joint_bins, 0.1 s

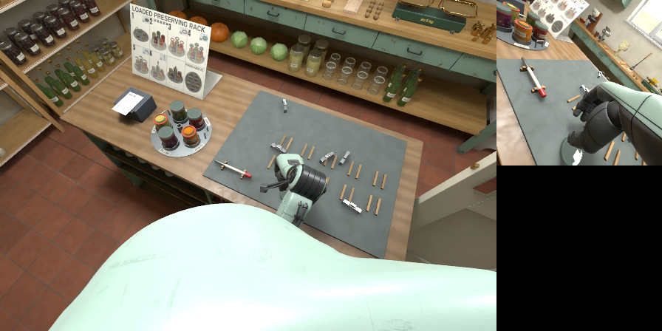R joints 47 -6 131 18 -94 -24, 401 -230 74, -1 2 -100, 96 -28 -2, 34, tips 20 30 149, 31 83 150, 8 83 150, -13 48 80. Torso joints 653. Head -17 60. Camera 93 -19 796, 48 -14 -87, -29 -96 0

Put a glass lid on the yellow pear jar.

131 124 132 122 132 134 120 128 125 128 128 131 128 128 131 128 128 128 128 128 128 128
